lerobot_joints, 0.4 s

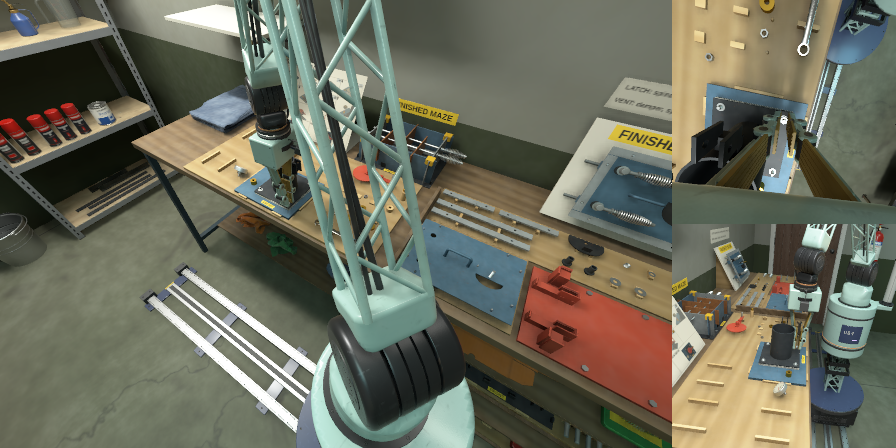R joints 33 32 126 0 23 144, 533 -327 54, 0 0 -100, -7 100 0, 12. Torso joints 105. Base. Camera 24 144 678, 37 -56 -74, -83 -55 0
{"j1.pos": 32.9, "j2.pos": 31.5, "j3.pos": 125.8, "j4.pos": -0.5, "j5.pos": 22.9, "j6.pos": 143.8, "grip.pos": 7, "t1.pos": 105.2, "forward.pos": 0.0, "left.pos": 0.0, "turn_left.pos": 0.0}

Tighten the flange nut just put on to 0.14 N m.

{"j1.pos": 33.0, "j2.pos": 31.5, "j3.pos": 125.8, "j4.pos": -0.1, "j5.pos": 23.0, "j6.pos": 162.4, "grip.pos": 0, "t1.pos": 105.2, "forward.pos": -0.1, "left.pos": -0.1, "turn_left.pos": 0.0}
